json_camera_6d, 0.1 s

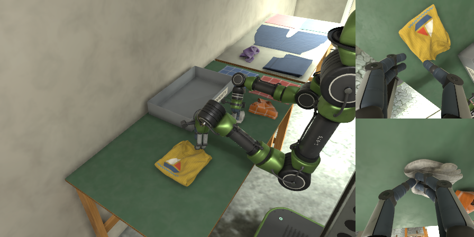R 323 3 1549, 9 69 71, 33 -70 63, 0, tips 0 -6 145, 12 9 147, -12 8 147. L 83 94 1133, -9 71 70, -15 -70 70, 35, tips 0 27 146, 12 -26 146, -12 -25 147. Base. Camera 1004, -4 -78 -62
{"right": {"position": [0.323, 0.003, 1.549], "rotation": [-0.938, -0.183, 0.294, 0.335, -0.697, 0.635], "gripper": 0.000, "thumb": [0.000, -0.006, 0.145], "index": [0.012, 0.009, 0.147], "middle": [-0.012, 0.008, 0.147]}, "left": {"position": [0.083, 0.094, 1.133], "rotation": [-0.985, 0.035, -0.170, -0.146, -0.701, 0.698], "gripper": 0.035, "thumb": [0.000, 0.027, 0.146], "index": [0.012, -0.026, 0.146], "middle": [-0.012, -0.025, 0.147]}, "base": [0.000, 0.000, 0.000]}

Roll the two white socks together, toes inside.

{"right": {"position": [0.324, 0.004, 1.551], "rotation": [-0.938, -0.181, 0.296, 0.335, -0.694, 0.637], "gripper": 0.000, "thumb": [0.000, 0.006, 0.140], "index": [0.012, -0.003, 0.143], "middle": [-0.012, -0.001, 0.143]}, "left": {"position": [0.083, 0.094, 1.133], "rotation": [-0.985, 0.036, -0.170, -0.146, -0.701, 0.698], "gripper": 0.035, "thumb": [0.000, 0.026, 0.145], "index": [0.012, -0.025, 0.147], "middle": [-0.012, -0.025, 0.147]}, "base": [0.000, 0.000, 0.000]}
